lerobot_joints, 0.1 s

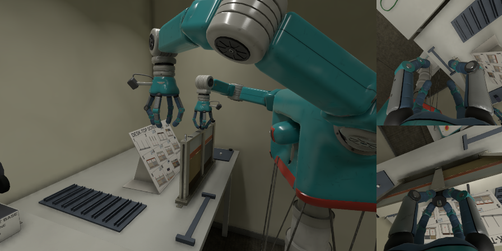R joints 77 69 -56 111 -82 99 -137, 430 -278 279, 1 0 -100, 96 28 1, 24, tips 0 -18 123, 18 0 124, 0 19 124, -20 0 123. L joints 115 48 -91 81 -61 90 48, 499 152 372, 0 0 -100, 99 -11 0, 50, tips 0 32 123, 32 0 123, 0 -32 123, -32 0 123. Torso joints 403. Base. Camera 335 708 477, 16 -97 -19, -98 -17 3
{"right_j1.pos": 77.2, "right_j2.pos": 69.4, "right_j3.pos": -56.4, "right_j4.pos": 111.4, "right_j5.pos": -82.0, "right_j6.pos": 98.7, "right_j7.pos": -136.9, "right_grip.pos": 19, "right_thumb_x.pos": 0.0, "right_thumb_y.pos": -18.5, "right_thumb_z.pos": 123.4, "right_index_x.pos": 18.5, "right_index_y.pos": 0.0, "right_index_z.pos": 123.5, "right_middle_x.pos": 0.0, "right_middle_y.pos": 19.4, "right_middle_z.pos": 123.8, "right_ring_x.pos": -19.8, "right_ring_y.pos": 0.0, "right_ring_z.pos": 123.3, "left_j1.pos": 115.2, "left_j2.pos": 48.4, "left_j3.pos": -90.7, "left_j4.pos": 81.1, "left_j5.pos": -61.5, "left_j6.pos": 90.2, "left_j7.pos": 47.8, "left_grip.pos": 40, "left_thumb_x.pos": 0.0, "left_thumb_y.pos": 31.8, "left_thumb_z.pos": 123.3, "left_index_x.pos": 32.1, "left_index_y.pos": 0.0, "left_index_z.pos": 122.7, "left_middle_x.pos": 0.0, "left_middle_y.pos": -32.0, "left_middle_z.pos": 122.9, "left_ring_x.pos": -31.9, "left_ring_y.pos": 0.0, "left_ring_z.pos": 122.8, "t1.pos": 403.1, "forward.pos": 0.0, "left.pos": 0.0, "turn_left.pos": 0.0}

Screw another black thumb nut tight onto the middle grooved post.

{"right_j1.pos": 77.8, "right_j2.pos": 69.5, "right_j3.pos": -57.2, "right_j4.pos": 111.2, "right_j5.pos": -81.8, "right_j6.pos": 98.5, "right_j7.pos": -113.6, "right_grip.pos": 5, "right_thumb_x.pos": 0.0, "right_thumb_y.pos": -4.5, "right_thumb_z.pos": 115.4, "right_index_x.pos": -2.5, "right_index_y.pos": 0.0, "right_index_z.pos": 111.5, "right_middle_x.pos": 0.0, "right_middle_y.pos": -2.6, "right_middle_z.pos": 110.8, "right_ring_x.pos": 1.2, "right_ring_y.pos": 0.0, "right_ring_z.pos": 111.3, "left_j1.pos": 115.3, "left_j2.pos": 48.4, "left_j3.pos": -90.7, "left_j4.pos": 81.1, "left_j5.pos": -61.5, "left_j6.pos": 90.3, "left_j7.pos": 47.8, "left_grip.pos": 40, "left_thumb_x.pos": 0.0, "left_thumb_y.pos": 31.4, "left_thumb_z.pos": 123.2, "left_index_x.pos": 32.1, "left_index_y.pos": 0.0, "left_index_z.pos": 122.6, "left_middle_x.pos": 0.0, "left_middle_y.pos": -32.1, "left_middle_z.pos": 122.8, "left_ring_x.pos": -31.6, "left_ring_y.pos": 0.0, "left_ring_z.pos": 122.8, "t1.pos": 402.8, "forward.pos": 0.0, "left.pos": 0.0, "turn_left.pos": 0.0}
